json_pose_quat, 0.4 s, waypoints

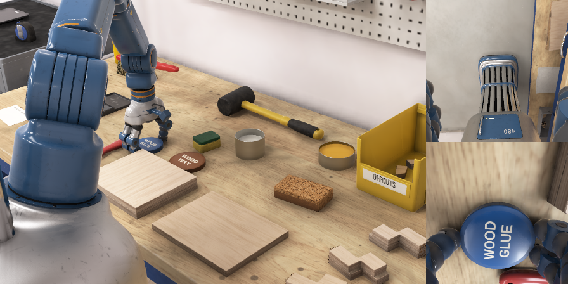R 389 -560 922, 0 1 -100, 0 100 1, 69, tips 0 -47 116, 15 44 118, -15 45 118. L 516 -6 1237, 0 0 -100, 0 -100 0, 115, tips 0 72 116, 15 -71 117, -15 -71 117. Camera -808 265 1656, 67 -58 -46, -68 -73 -6
{"right": {"position": [0.389, -0.560, 0.922], "rotation": [0.000, 0.001, 1.000, 0.003], "gripper": 0.069, "thumb": [0.000, -0.047, 0.116], "index": [0.015, 0.044, 0.118], "middle": [-0.015, 0.045, 0.118]}, "left": {"position": [0.516, -0.006, 1.237], "rotation": [0.000, 1.000, 0.000, 0.000], "gripper": 0.115, "thumb": [0.000, 0.072, 0.116], "index": [0.015, -0.071, 0.117], "middle": [-0.015, -0.071, 0.117]}}

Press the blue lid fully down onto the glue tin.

{"right": {"position": [0.389, -0.560, 0.934], "rotation": [-0.001, 0.000, 1.000, 0.006], "gripper": 0.054, "thumb": [0.000, -0.041, 0.116], "index": [0.015, 0.041, 0.118], "middle": [-0.015, 0.041, 0.118]}, "left": {"position": [0.517, -0.007, 1.237]}}
